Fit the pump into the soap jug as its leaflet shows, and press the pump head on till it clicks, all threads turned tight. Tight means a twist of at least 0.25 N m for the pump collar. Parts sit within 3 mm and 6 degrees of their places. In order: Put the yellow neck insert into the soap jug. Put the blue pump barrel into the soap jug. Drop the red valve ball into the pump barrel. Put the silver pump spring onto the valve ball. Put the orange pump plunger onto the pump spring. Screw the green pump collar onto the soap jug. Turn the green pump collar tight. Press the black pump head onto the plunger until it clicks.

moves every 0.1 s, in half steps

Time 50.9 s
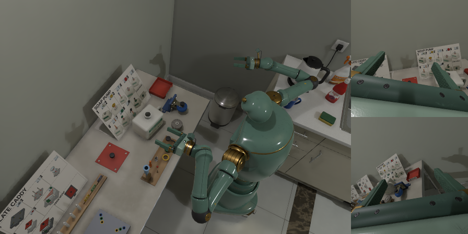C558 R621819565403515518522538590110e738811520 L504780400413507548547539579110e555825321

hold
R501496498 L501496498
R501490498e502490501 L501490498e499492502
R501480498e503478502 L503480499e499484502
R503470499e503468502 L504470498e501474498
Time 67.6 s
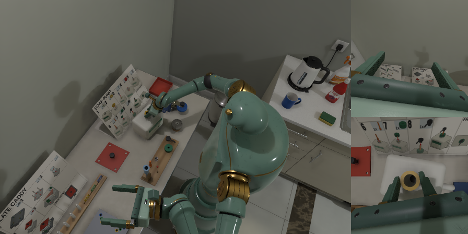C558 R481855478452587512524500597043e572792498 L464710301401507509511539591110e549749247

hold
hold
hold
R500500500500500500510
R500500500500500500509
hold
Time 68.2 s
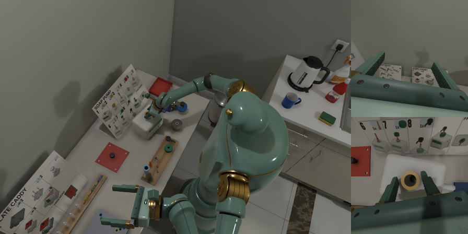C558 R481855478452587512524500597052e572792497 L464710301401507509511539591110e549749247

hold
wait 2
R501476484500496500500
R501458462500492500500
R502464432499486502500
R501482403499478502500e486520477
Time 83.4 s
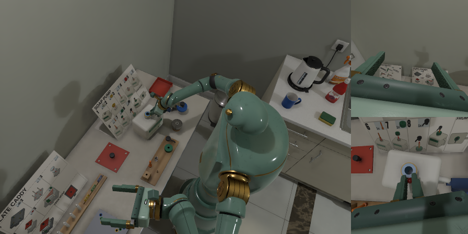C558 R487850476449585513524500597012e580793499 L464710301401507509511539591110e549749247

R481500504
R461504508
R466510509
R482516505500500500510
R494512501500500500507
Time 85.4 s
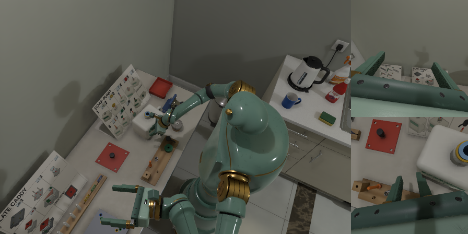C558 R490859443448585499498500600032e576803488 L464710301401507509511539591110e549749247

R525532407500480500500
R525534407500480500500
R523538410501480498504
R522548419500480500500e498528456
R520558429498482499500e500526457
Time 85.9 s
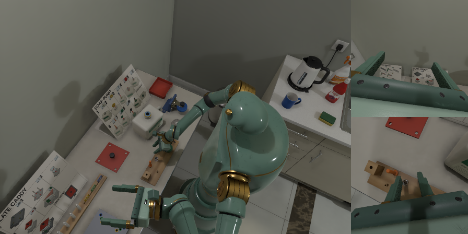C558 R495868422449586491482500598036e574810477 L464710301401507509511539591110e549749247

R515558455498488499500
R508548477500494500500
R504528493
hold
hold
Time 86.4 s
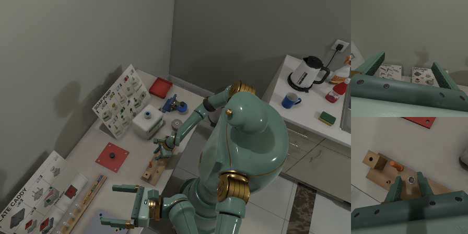C558 R497878416450586488476500597036e574812471 L464710301401507509511539591110e549749247

hold
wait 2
R500518500500500500496
R500538500
R500544500
R500536500
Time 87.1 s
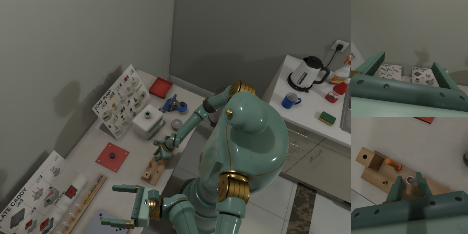C558 R497884416450586488476500597032e573813469 L464710301401507509511539591110e549749247

R502520501
hold
hold
R500500500500500500495
hold
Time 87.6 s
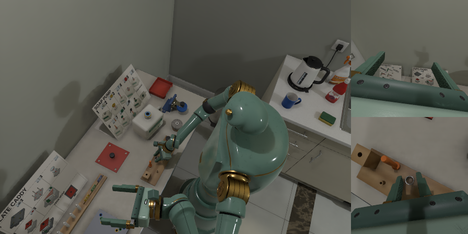C558 R497887416450586488476500597027e573814469 L464710301401507509511539591110e549749247

R500500500500500500495
hold
R500498500500500500495
hold
hold
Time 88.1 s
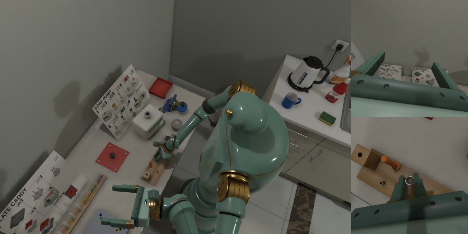C558 R497887416450586488476500597020e573813469 L464710301401507509511539591110e549749247

R502500501500500500495
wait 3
R500468500
R499436502
R496416517500504500500
R493414536500510500500
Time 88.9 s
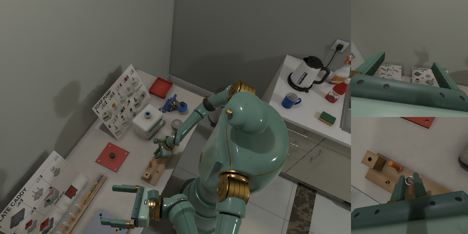C558 R497876417450586488477500597020e574812473 L464710301401507509511539591110e549749247

R489424560500516500500
R485436581500520500500e512478544
R483444592500524500500e513476542
R482448593500524500500e510474543
R484450594500524500500e509472542
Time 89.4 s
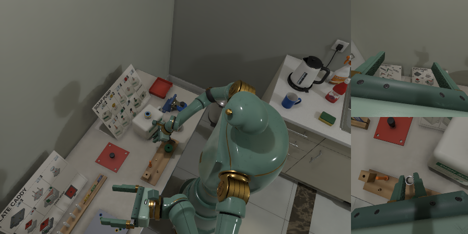C558 R493859438449586497495500600020e577805485 L464710301401507509511539591110e549749247

R484452594500524500500
R483452596500526500500
R483454596500524500500
R484460597500522500500
R484470597500520500500
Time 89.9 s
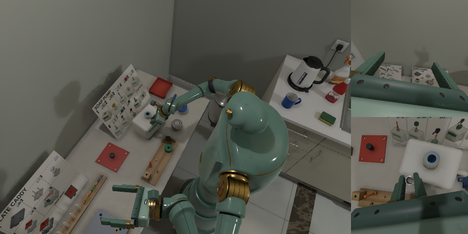C558 R489847463449586508517501599020e578797495 L464710301401507509511539591110e549749247

R487484582500514500500
R491494561501508498500
R494498534502504501500
R498500513502502501500
hold
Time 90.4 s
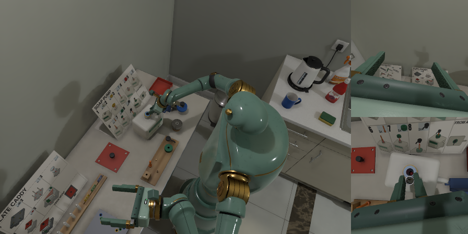C558 R486846477450586512524500597020e579792499 L464710301401507509511539591110e549749247

hold
R490500501
R481500504
R478500505
R478500505
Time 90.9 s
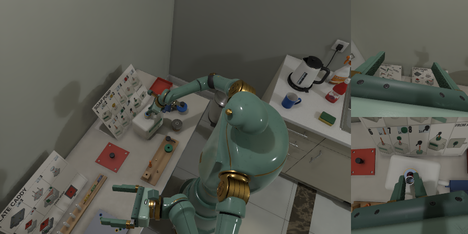C558 R483846477450586513524500597020e577793498 L464710301401507509511539591110e549749247

R483504503
R491506503
R497508501
R500508500
R502510501
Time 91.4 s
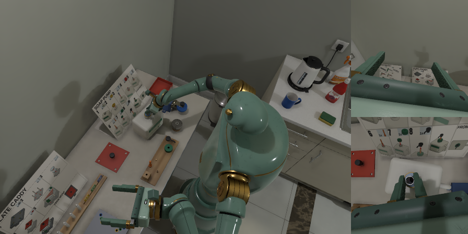C558 R481848478450586513524500597020e575793497 L464710301401507509511539591110e549749247

R502510501
hold
hold
hold
R501508498
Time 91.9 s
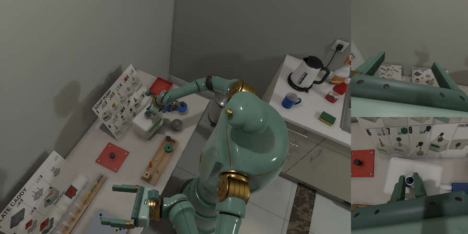C558 R481849478450586513524500597020e575794497 L464710301401507509511539591110e549749247

R501516498
R502518501
R502516501500500500510
hold
hold
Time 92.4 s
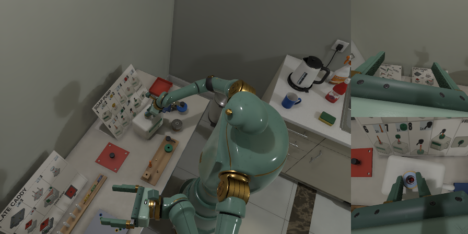C558 R481853478450586512524500597030e575795496 L464710301401507509511539591110e549749247

hold
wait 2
R503482485500496500500e501502498
R504470464500492500500
R505484434500486500500
R507508412500480500503
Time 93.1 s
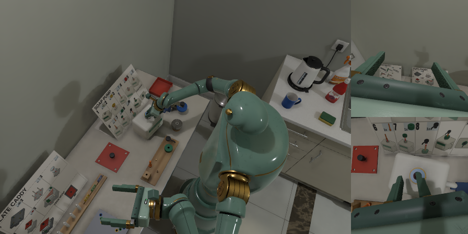C558 R482849470449586510519500598030e575796495 L464710301401507509511539591110e549749247

R509520398499478502500
R510522397499476502500
R510522397500476500500
R512524398500476500500
R511522399499478502500e489530455
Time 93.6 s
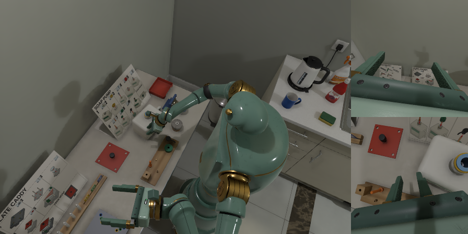C558 R484855444448585499498500600033e571802486 L464710301401507509511539591110e549749247

R512522398499478502503
R512522398500476500500
R511522399500476500500
R511524399499478502500
R512528405499480502500
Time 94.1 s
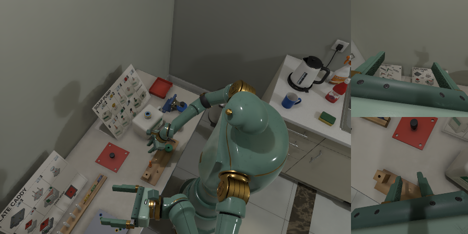C558 R487861417449585488477500597036e567809473 L464710301401507509511539591110e549749247

R511532428500484500500
R508534455500490500500
R504522479
R502506494
R500500500
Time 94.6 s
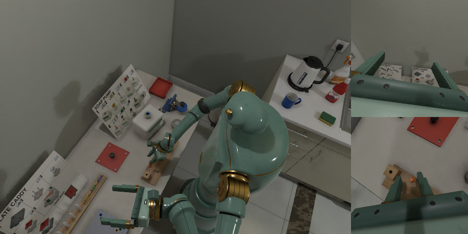C558 R489868406450585484469500595036e565811467 L464710301401507509511539591110e549749247

hold
R500502500500500500493
R500522500
R502544501
R502550501500500500494e508510484
R502544501
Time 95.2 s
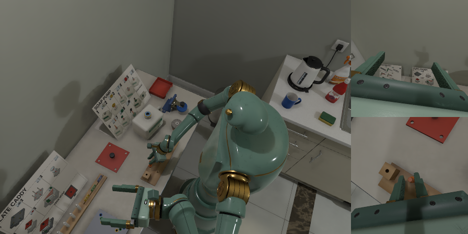C558 R489875406450585484469500595023e566812464 L464710301401507509511539591110e549749247

R502526501
hold
hold
R500498500500500500493
hold
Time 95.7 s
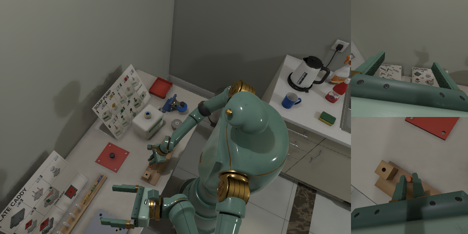C558 R489879406450585484469500595016e566813463 L464710301401507509511539591110e549749247

R500500500500500500494
hold
R500500500500500500496
hold
R500500500500500500496
R500500500500500500504
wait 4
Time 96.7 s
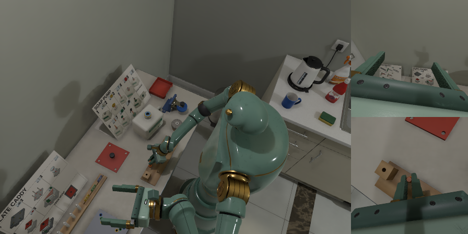C558 R489879406450585484469500595011e566813463 L464710301401507509511539591110e549749247

R501470513500504500500
R500438529500508500500
R500426555500514500500
R498430575500520500500
R500430588500524500500
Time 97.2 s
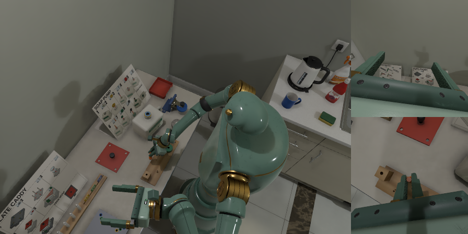C558 R489865416449585488479500598011e569810472 L464710301401507509511539591110e549749247

R498430592500524500500
R498430592500524500500
R499430593500526500500e519478544
R500432591500526500500
R501434597501524498500
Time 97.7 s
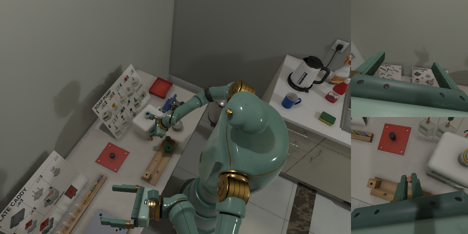C558 R489847440447585500501501600011e574804485 L464710301401507509511539591110e549749247

R499442600501524498500
R499454604500524500500
R500472610500522500500
R501486608500518500500e529468540
R501494589502514501500
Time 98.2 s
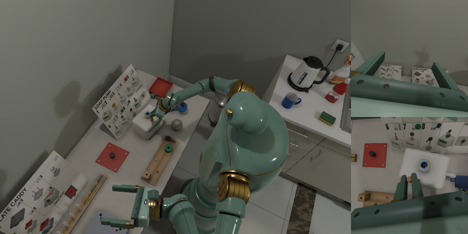C558 R488837467448585510520501598011e579794498 L464710301401507509511539591110e549749247

R502498566502510501500
R500500536
hold
hold
hold
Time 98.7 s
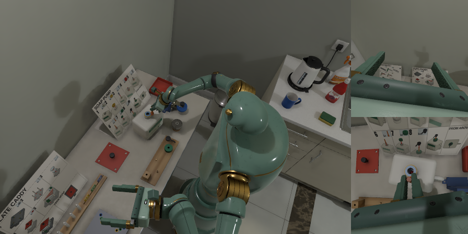C558 R488837476449585513524500597011e582792500 L464710301401507509511539591110e549749247

R489498502
R477498506
R468500508
R471502507
R480506506
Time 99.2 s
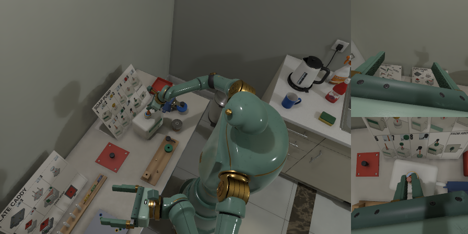C558 R482838478449585513524500597011e577792499 L464710301401507509511539591110e549749247

R489508502
R496510502
R499510502
R500510500
R501510498
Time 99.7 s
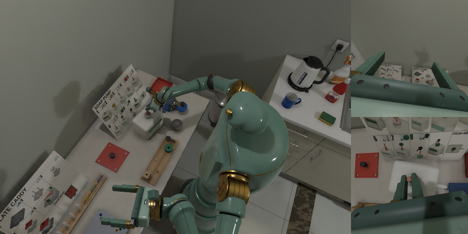C558 R481840478449585513524500597011e576793498 L464710301401507509511539591110e549749247

hold
hold
hold
R502510501
R502520501
R501524498
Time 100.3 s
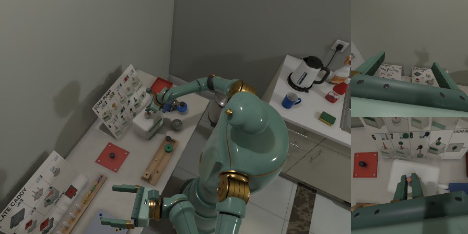C558 R481843478449585513524500597011e577794497 L464710301401507509511539591110e549749247

R501518498500500500513
R500510500
R502504501
hold
hold
hold
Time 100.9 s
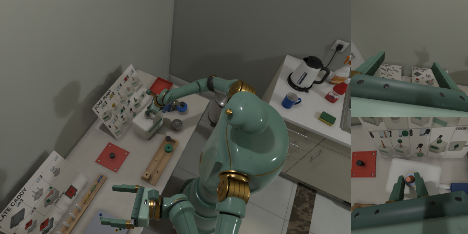C558 R481846478449585513524500597024e577795496 L464710301401507509511539591110e549749247

R502468497
R509446489501496496510
R530468465500488488500
R549512439500480478509e502506494
R561540425500474474500
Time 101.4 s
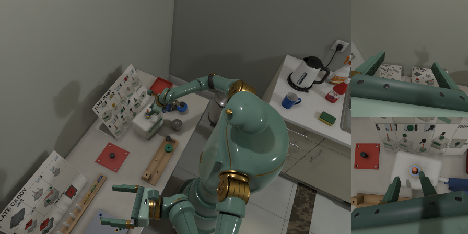C558 R487841471455589509517498599043e577793498 L464710301401507509511539591110e549749247

R564548425500474474509
R565552423500474474500
R564552425500474474509
R564552427502474475500
R564556427500474474506
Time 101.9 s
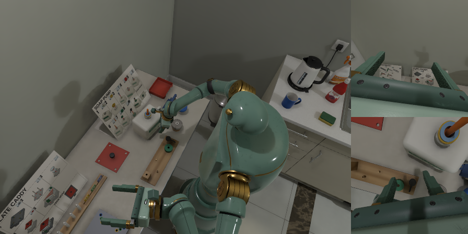C558 R504855451475597502492496600061e576799492 L464710301401507509511539591110e549749247

R558562433500474474500
R552572443501476477500
R541584455500478478500e495534456
R531590470500480481500
R518576483500486486500
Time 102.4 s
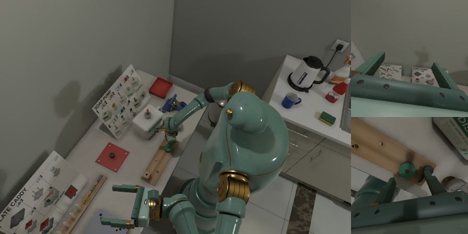C558 R516875438496600500471499596067e574806482 L464710301401507509511539591110e549749247

R510554492501490491500
R505528496501496496500
hold
R502500501500500500500
hold
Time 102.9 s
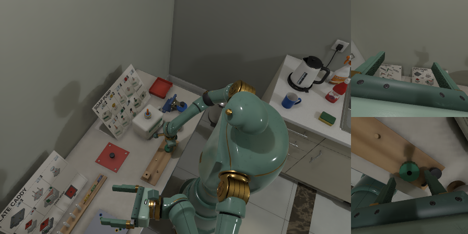C558 R518882436500600500467500594067e573808479 L464710301401507509511539591110e549749247

R502502501
R500520500
R500542500
R501548498
R501542498
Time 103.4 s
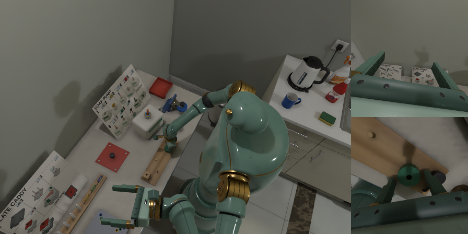C558 R518890436501600500466500594067e572810476 L464710301401507509511539591110e549749247

R500526500
hold
hold
R500498500500500500460
R500498500500500500460
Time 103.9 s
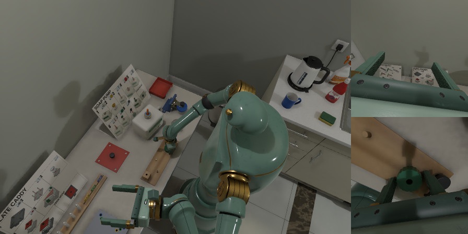C558 R518893436501600500466500594054e572810474 L464710301401507509511539591110e549749247

R500498500500500500460
R502500501500500500490
R502500501500500500490
R500500500500500500490
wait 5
R498470506
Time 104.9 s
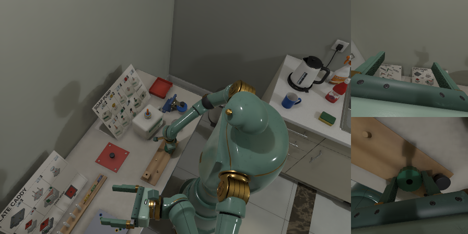C558 R518892436501600500466500594054e572810474 L464710301401507509511539591110e549749247

R492440516
R481426533500498500500
R473424549
R467422557
R466422559
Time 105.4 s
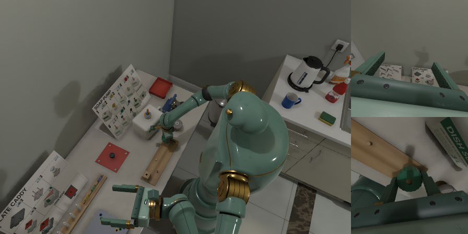C558 R512873447500600500465500594054e571803485 L464710301401507509511539591110e549749247

R465422561500498500500
R468422560e490464534
R469422559e488464530
R466422559498498499500e484462528
R465424561
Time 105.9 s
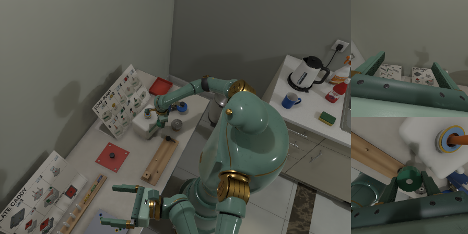C558 R504855461500600499464500593054e568793494 L464710301401507509511539591110e549749247

R464426562
R463434567
R462444569500498500500
R468462560
R474478547
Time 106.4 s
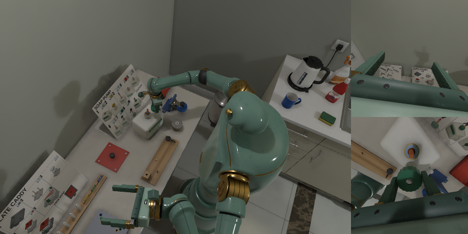C558 R493839479501600499463501593054e563784499 L464710301401507509511539591110e549749247

R485490526
hold
hold
hold
R484500492
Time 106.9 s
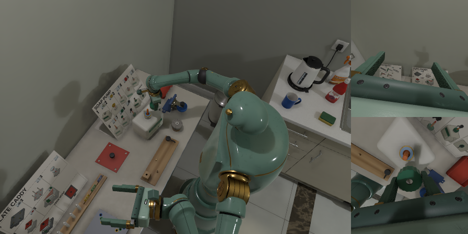C558 R492838481500600499463501593054e562783499 L464710301401507509511539591110e549749247

R467500485
R459500483
R462504485502500501500
R473522490
R484540495
